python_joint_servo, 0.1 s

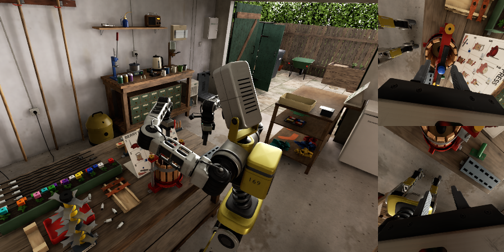R joints 101 40 -75 135 111 -99 63, 270 -116 1126, 2 1 -100, 56 -83 1, 50. L joints 106 9 -93 75 -75 94 -35, 470 -6 1124, 0 0 -100, 98 -20 0, 50. Torso joints 473. Base. Camera -132 730 1743, 45 -74 -50, -84 -54 6
right.servo_j([1.767, 0.706, -1.303, 2.351, 1.936, -1.733, 1.105])
right.gripper.move(0.050)
left.servo_j([1.855, 0.156, -1.624, 1.308, -1.300, 1.634, -0.616])
left.gripper.move(0.050)
torso.move(0.473)
base.move(0.000, 0.000, 0.000)

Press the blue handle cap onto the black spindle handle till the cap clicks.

right.servo_j([1.830, 0.793, -1.210, 2.457, 2.098, -1.754, 1.156])
left.servo_j([1.881, 0.305, -1.608, 1.483, -1.282, 1.654, -0.587])
